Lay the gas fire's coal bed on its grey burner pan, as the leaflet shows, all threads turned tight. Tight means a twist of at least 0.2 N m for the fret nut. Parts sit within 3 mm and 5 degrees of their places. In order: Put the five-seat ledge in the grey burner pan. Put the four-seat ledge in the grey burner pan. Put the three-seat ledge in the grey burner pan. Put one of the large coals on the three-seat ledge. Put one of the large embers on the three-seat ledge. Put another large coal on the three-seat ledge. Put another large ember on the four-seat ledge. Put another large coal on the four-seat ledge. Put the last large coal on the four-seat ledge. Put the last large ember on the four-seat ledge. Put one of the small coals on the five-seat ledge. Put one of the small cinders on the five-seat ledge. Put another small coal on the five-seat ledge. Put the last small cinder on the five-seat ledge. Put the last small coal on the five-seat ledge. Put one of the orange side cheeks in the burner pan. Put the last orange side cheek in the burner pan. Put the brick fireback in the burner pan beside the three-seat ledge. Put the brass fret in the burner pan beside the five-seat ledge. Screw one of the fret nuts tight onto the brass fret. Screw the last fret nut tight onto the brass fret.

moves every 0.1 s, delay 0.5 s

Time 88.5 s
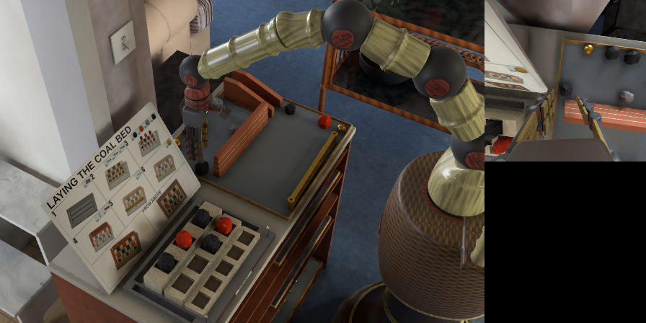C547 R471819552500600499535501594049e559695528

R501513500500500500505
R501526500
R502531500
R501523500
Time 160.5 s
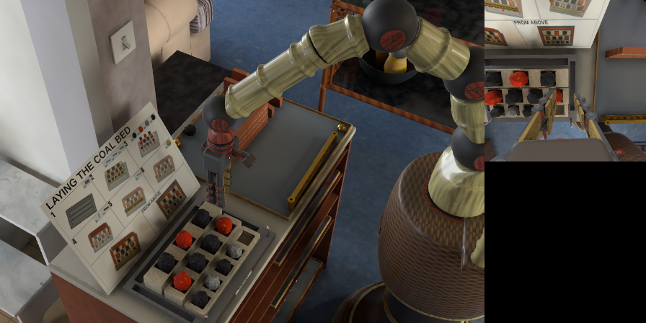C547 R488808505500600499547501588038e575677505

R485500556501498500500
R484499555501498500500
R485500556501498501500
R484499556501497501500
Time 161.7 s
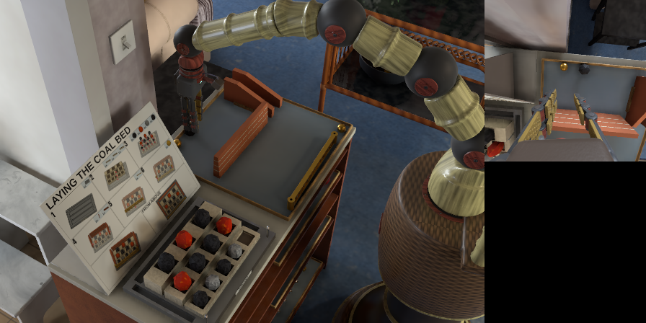C547 R466809575500600499538501593038e558700538

hold
R501497498501500501500
hold
hold
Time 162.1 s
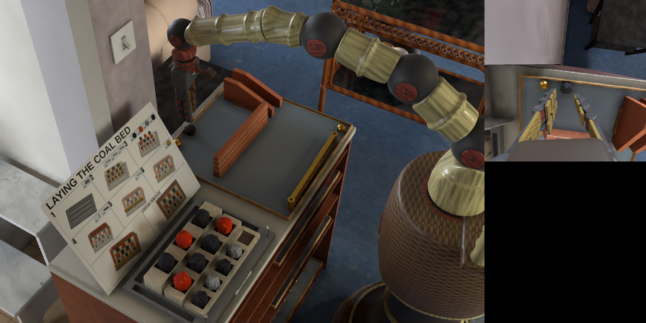C547 R460820592501600499535501594038e551718549

hold
hold
R501498498
R501498497
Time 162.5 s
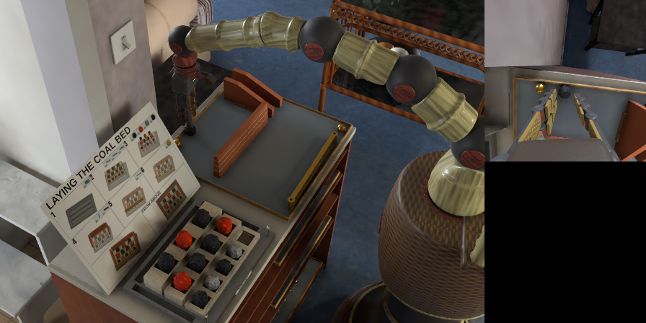C547 R461824592500600500535501594038e551719549

hold
hold
hold
R502510499500500500509
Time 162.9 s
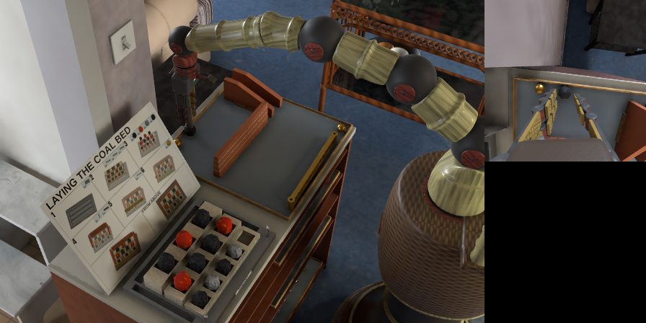C547 R460824593500600500535500594038e551719549

R502521499
R503525499
R501518500
R501509499
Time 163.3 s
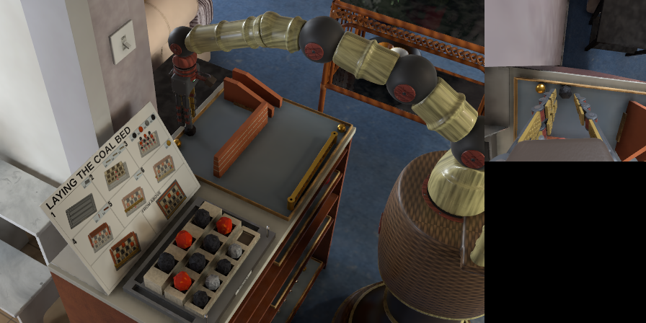C547 R460824592500600500535500594038e551719549

R502502499
hold
hold
hold
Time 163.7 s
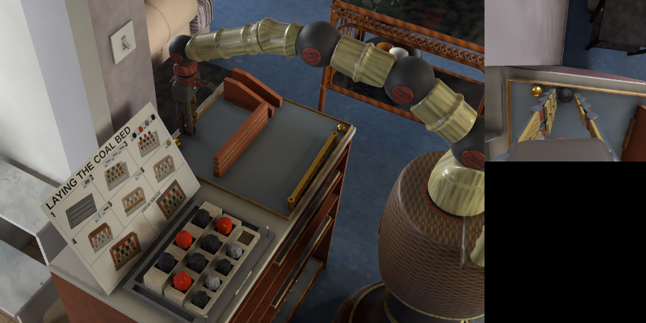C547 R460832592500600500535500594043e550723549

hold
R501498499500500500460
R501498499500500500460
R501498499501500500460
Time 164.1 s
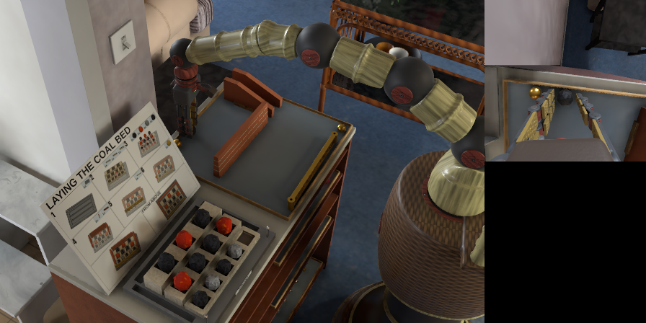C547 R461834592500600500535500594047e549724550

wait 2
R502498500500500500460
R501498500500500500460
hold
R501498499
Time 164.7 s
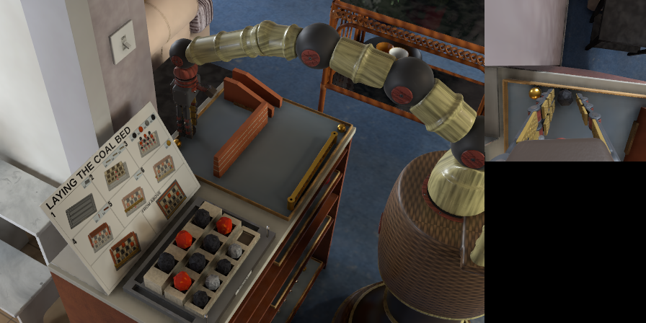C547 R460834592500600500535500594047e549725550

hold
R502489499
R502474499
R502456498
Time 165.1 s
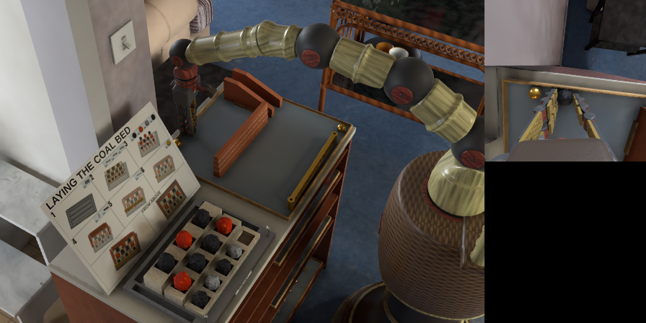C547 R460834592500600500535500594033e549725549

R503446496
R507447485499501500500
R513457470499502500500
R519471455500502500500
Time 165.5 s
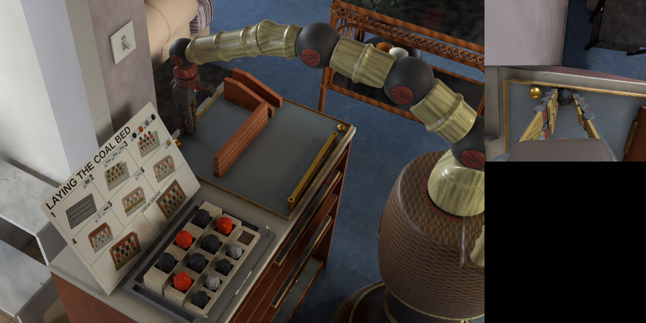C547 R460832592500600500535500594033e549724549

R521483447500502499500
R522491445500502499500
R523497445499503499500
R523498445499503500500
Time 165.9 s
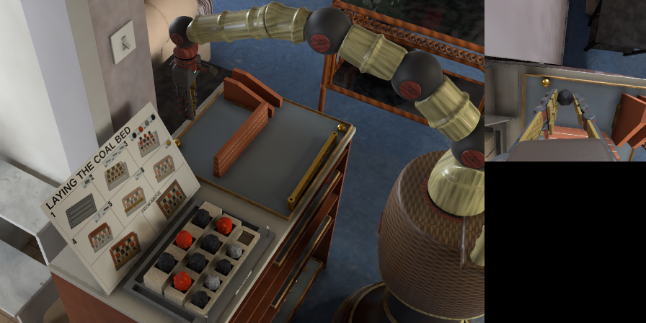C547 R462812588499600500536500593033e553712547

R524498446499503500500
R524497446
R524498446499502499500
R523498445499502499500
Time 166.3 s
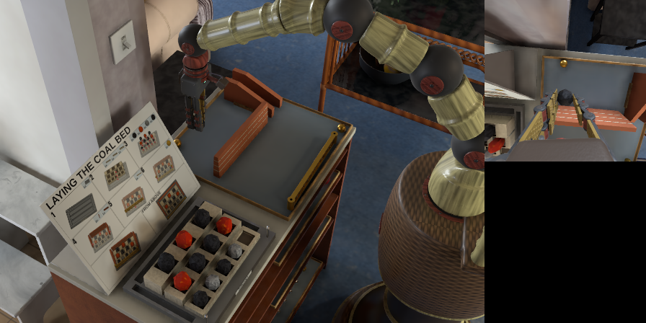C547 R471806567499600501539499592033e561694535

R523499446499503499500
R523498446
R523498446499502500500
R523497446500502500500
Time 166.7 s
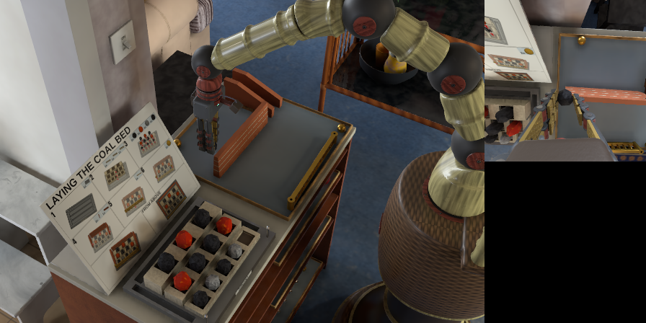C547 R481806545499600501542500591033e569684524

R524498447499503500500
R523502447499503500500
R522507448499503500500
R520518454
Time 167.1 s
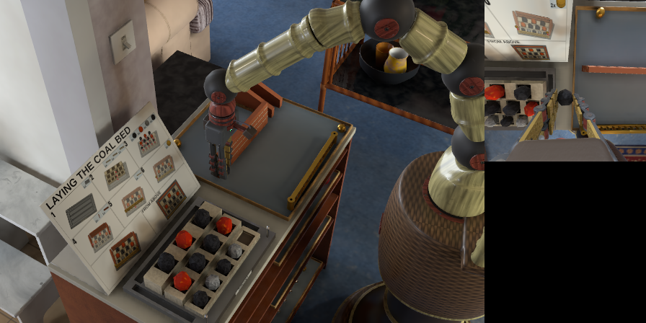C547 R490806522500600501545500589033e575677513

R516532464499501500500
R510540478
R505540491
R502527499499501500500
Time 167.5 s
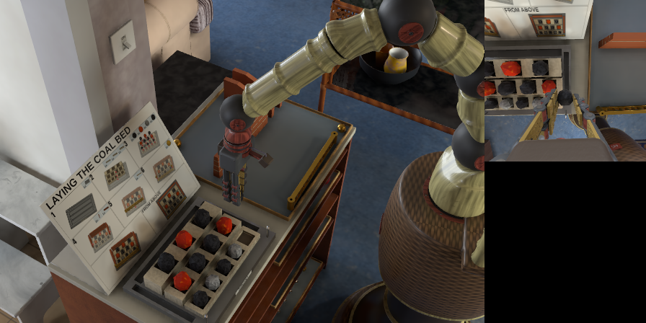C547 R500807500499600501549500587033e582672503

R502512501
R501500501
hold
hold
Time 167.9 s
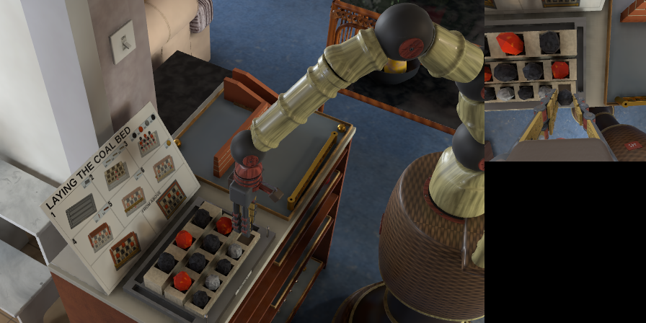C547 R505820487499600501550500587033e580675496

hold
hold
R500499502
hold
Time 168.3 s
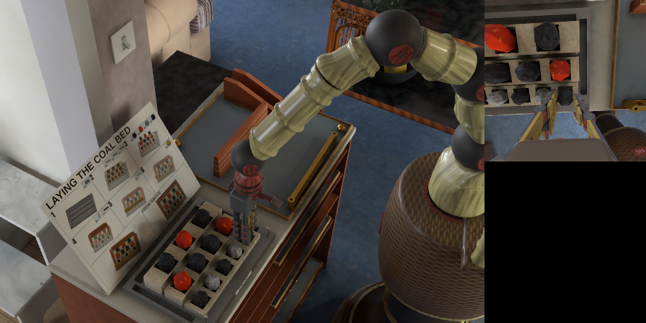C547 R505826487500600500551500586033e577679495

R501498502
hold
R501498501
R501499501
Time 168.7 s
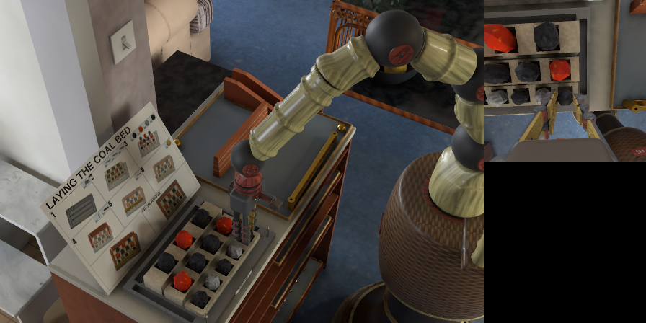C547 R505826487500600500551500586033e576679495

R501502501
R501506501500499500500
R501506501
R501504500
hold
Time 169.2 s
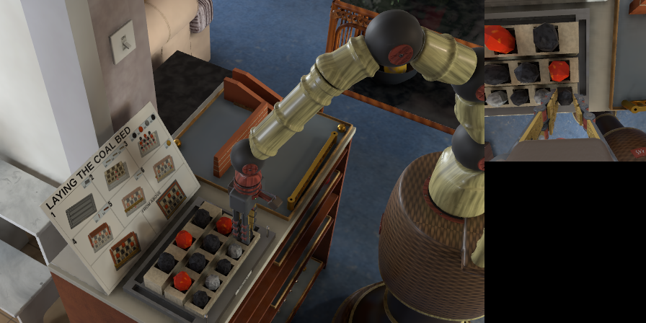C547 R505826487500600500551500586033e576679496

hold
hold
hold
hold
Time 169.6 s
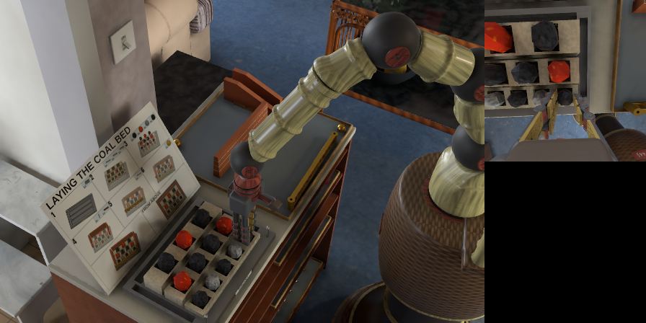C547 R505828487500600500550500587033e575681496

hold
hold
hold
R502498501500500500510
R502498501500500500506
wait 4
R501491501
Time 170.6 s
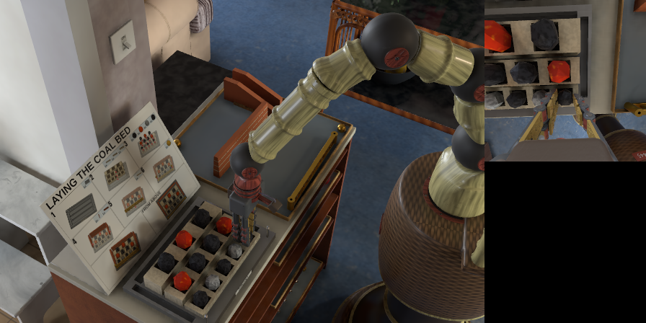C547 R505829487500600500550500587033e575681495

R501476502
R501463510
R501458525
R502465541
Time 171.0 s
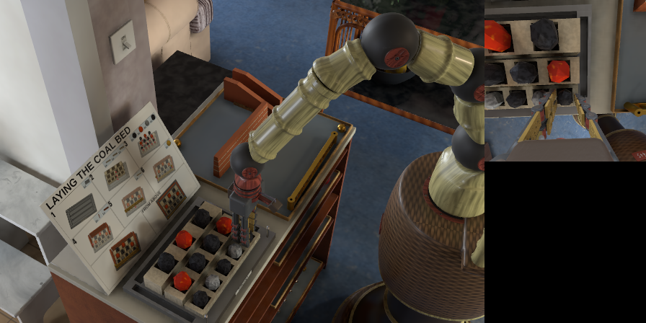C547 R505829487500600500550500587039e575681495

R501477553
R501488558
R501494559
R502496559
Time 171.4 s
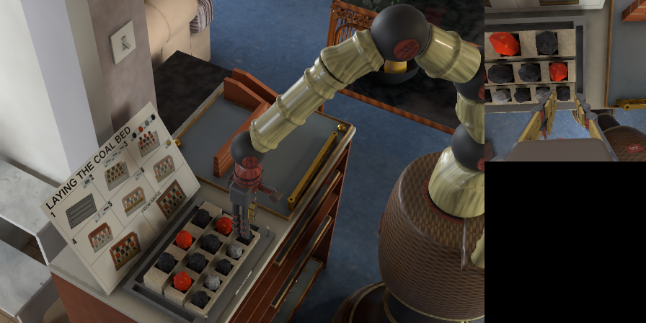C547 R505819490500600500550500587039e579677497

R502496559
R502497559
R502497560
R501497560
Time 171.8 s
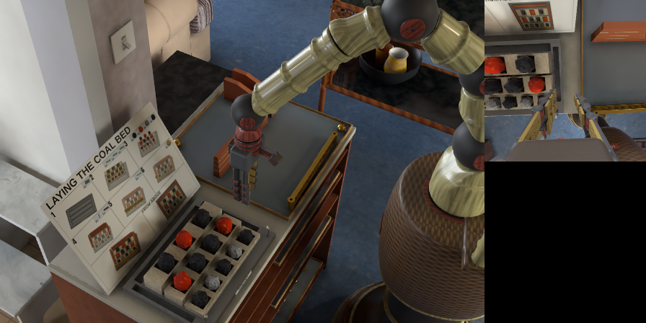C547 R505811511500600499550501587039e584672506

R501497560
R501497560
R502497560
R502497559
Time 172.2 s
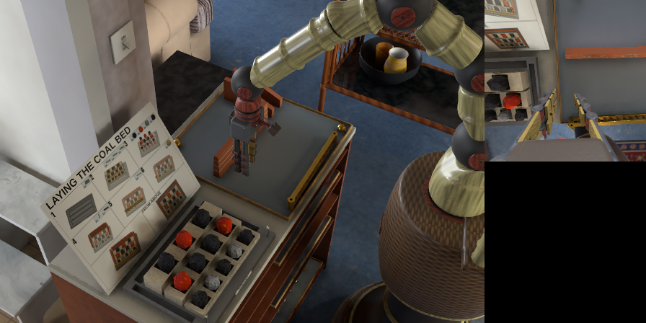C547 R505810535500600499550501587039e584673516

R501497559
R501496559
R502497559
R501497559
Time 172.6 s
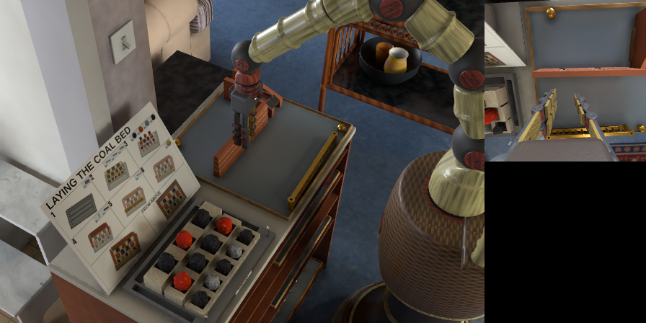C547 R504809560500600499550501587039e582675527

R501497559
R501497558
R502498558
R501500552
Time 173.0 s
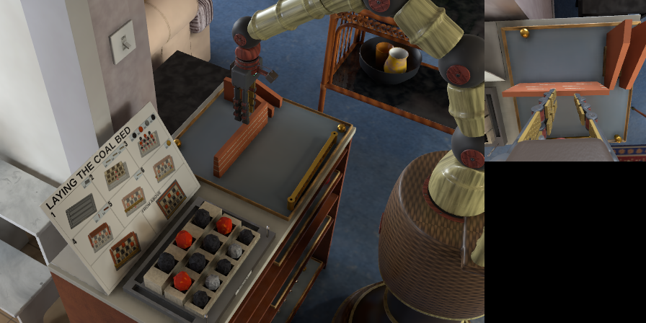C547 R504808585500600499550500587039e581680539

R501504541
R500504526
R501502511
hold
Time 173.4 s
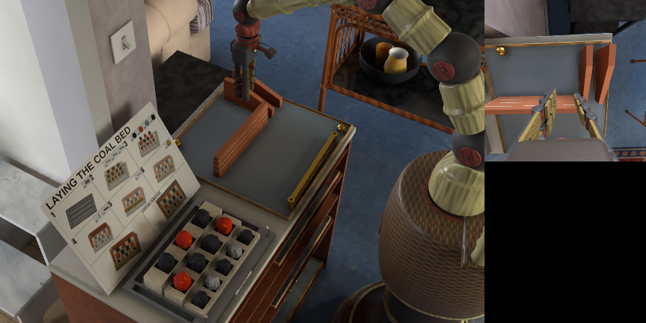C547 R504808609500600499550500587039e579687552

hold
hold
hold
hold
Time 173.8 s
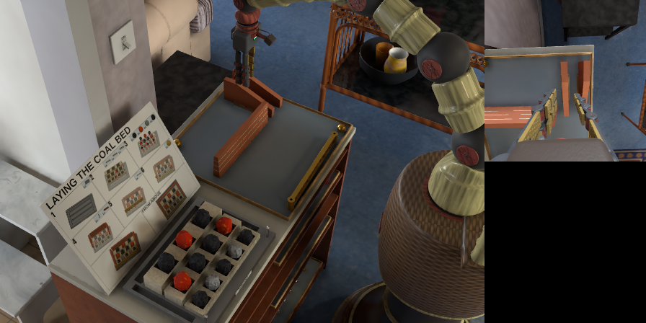C547 R504810625500600499550500587039e577696562

R500498497
hold
hold
hold
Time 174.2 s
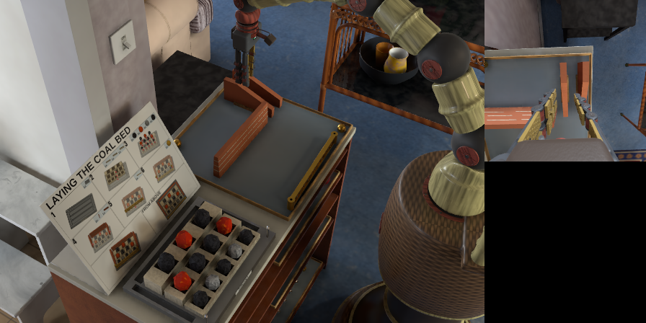C547 R504810625500600500550500587039e577696562

R500513499500501500489
R500527499
R500533498499500500500
R500524499
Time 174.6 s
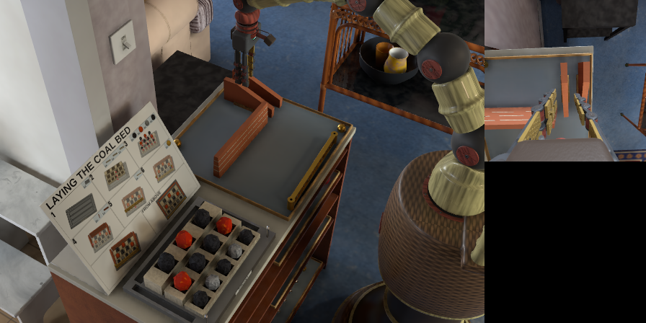C547 R504810625500600500550500587039e577696562

R501512499
hold
hold
hold
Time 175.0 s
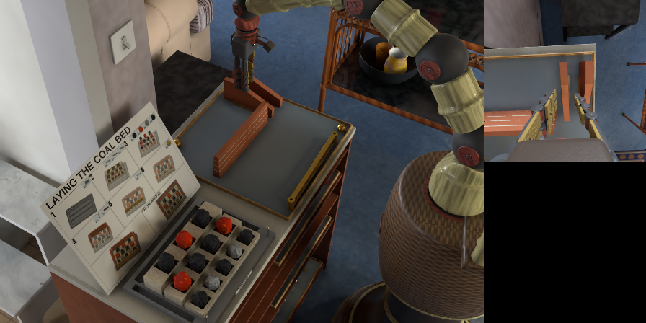C547 R503817625500600500551500586039e575699563

hold
hold
hold
hold
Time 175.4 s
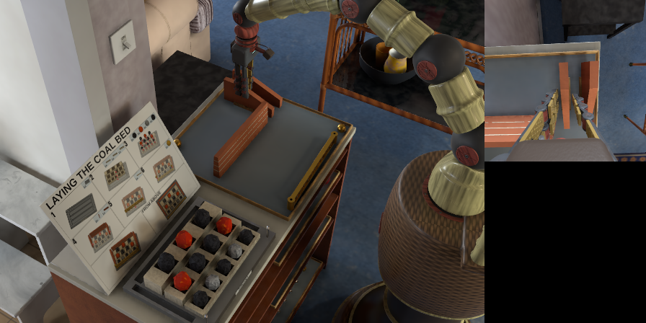C547 R503822625500600500550501586028e574702564

hold
hold
R501498498
hold
R501497498
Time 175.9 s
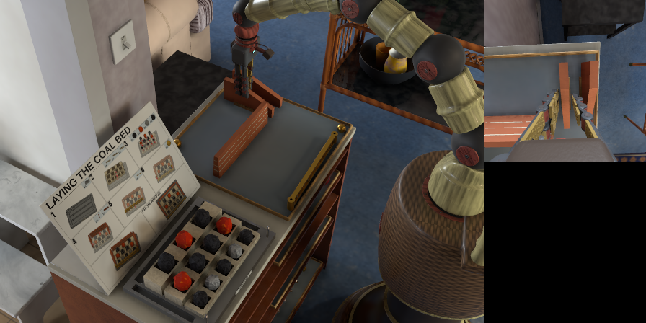C547 R503822625500600500550501586028e574702564

hold
hold
R501498499500500500472
hold
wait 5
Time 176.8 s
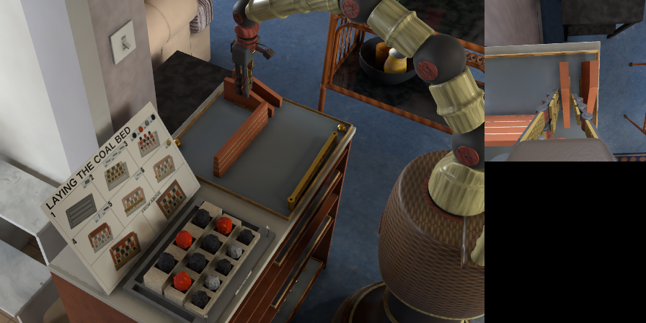C547 R503822625500600500550501586028e574702564

hold
R501496499
R501485499
R501470499
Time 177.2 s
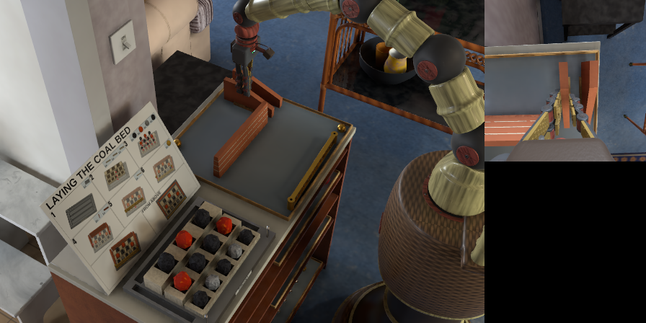C547 R503822625500600499550501586016e574702564

R501452498
R501444495
R498446483501500499500
R495456468
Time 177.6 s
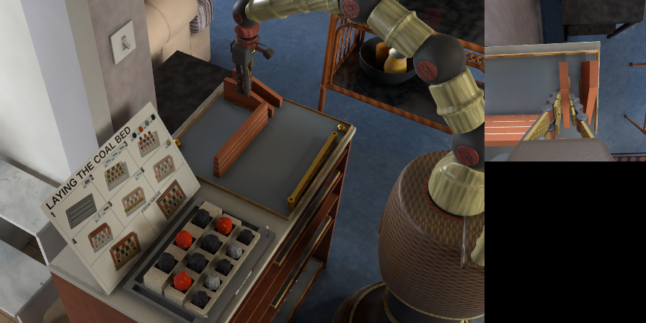C547 R503822625500600499550501586015e574702564

R492471453
R491484445500500499500
R491495441500500499500
R491499441501500499500
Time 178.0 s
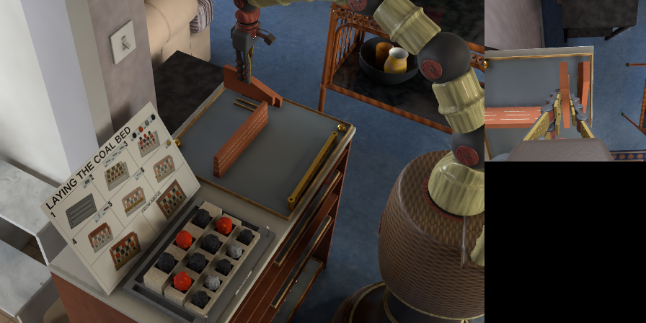C547 R504806624499600500550501586015e578694561

R491501441
R490500441500500499500
R489500441500500499500
R488500442500500499500
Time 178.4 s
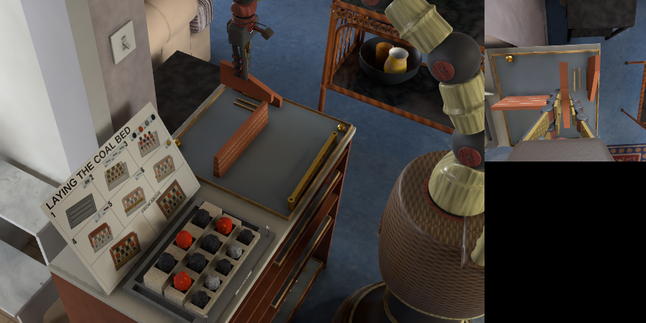C547 R501793608500600501550499586015e580684550

R487499443500500499500
R487498443500500499500
R485498443
R484498444500500500500
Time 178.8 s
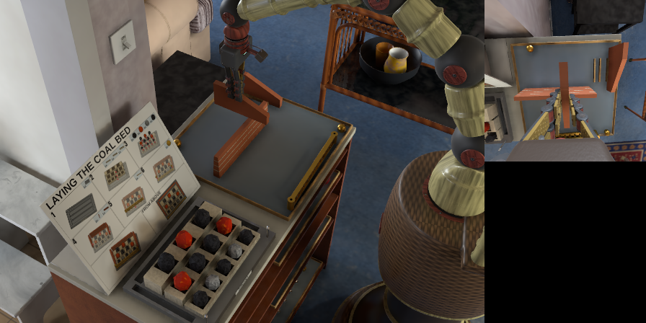C547 R497794583502600503550497586015e580678537

R483498444500500499500
R483498445
R482497445500500499500
R482496446
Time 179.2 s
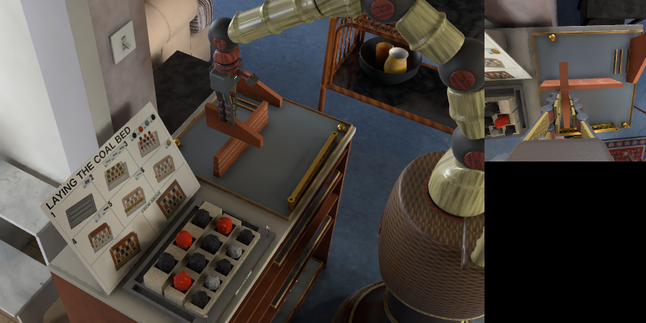C547 R492795560504600504550495586015e578676526

R481496446500500500500
R481496446500500500500
R480496446500500500500
R481496446500500499500
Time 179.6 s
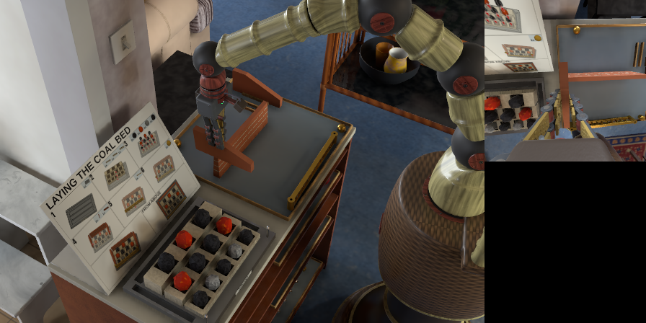C547 R485794536505600505550493586015e574677516

R481497446
R481497446500500500500
R481496446501501500500
R481496446
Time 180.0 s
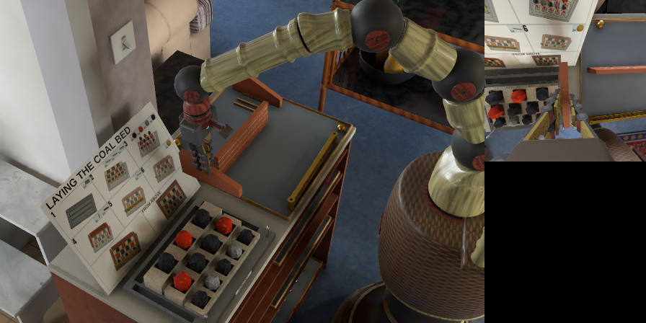C547 R477794513506600506550492586015e569680506

R481496446
R481497446
R481497446
R481501446
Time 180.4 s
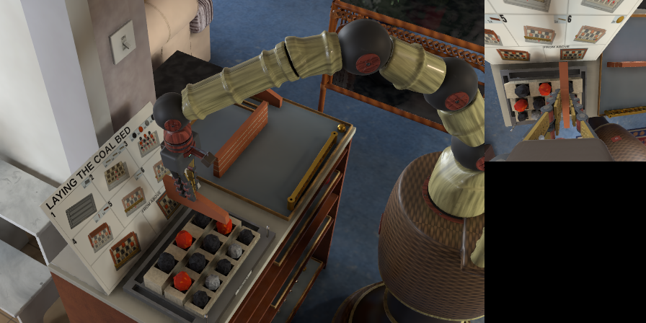C547 R468793490507599507550490586015e562686495

R482508448
R484519452
R489534466
R494545480
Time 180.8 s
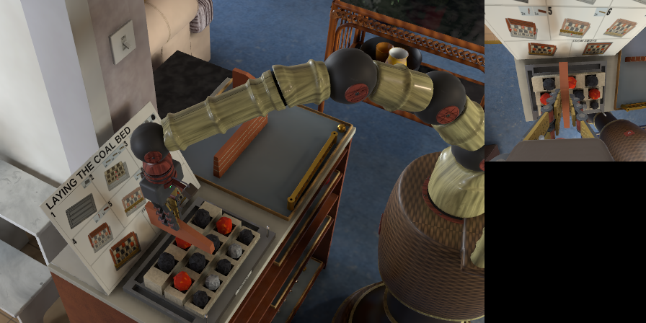C547 R460792467508599508551489586015e555695484

R499545493
R501535500
R502519503
hold
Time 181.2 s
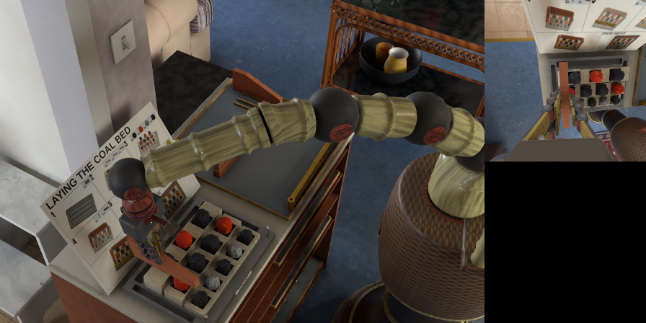C547 R453796445508599508551489586015e547712473

R502498501
hold
hold
hold
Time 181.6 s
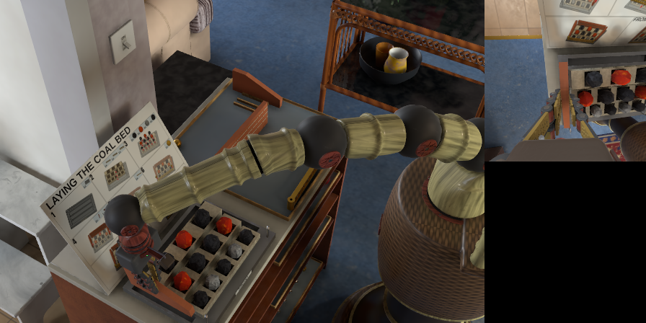C547 R450814439508599508551489586015e543723469

R502498503
R503498504
hold
hold
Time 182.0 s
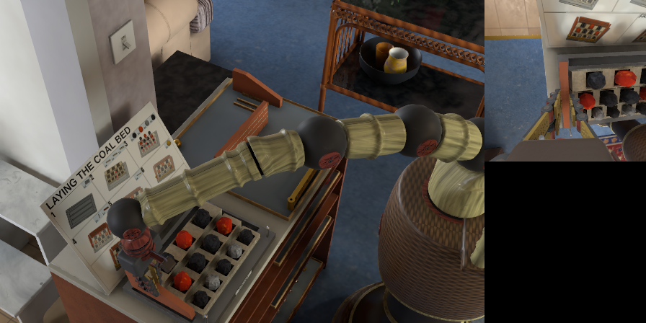C547 R451816439508599507551490586015e543724469

hold
hold
R503501500500499500500
R503504500
R503505500
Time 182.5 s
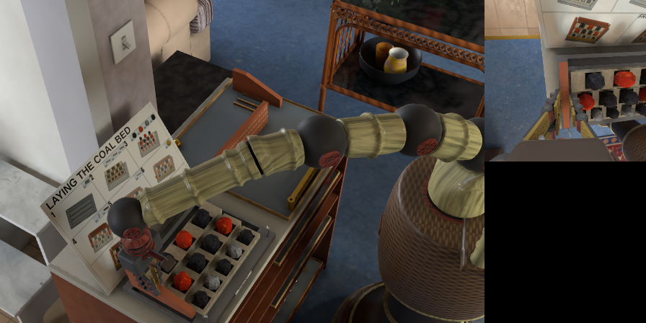C547 R451816440508599507551490586015e543723469

R502503501
R500501501
R499500501499500501500
R501501503496500502500
R504502505493500504500
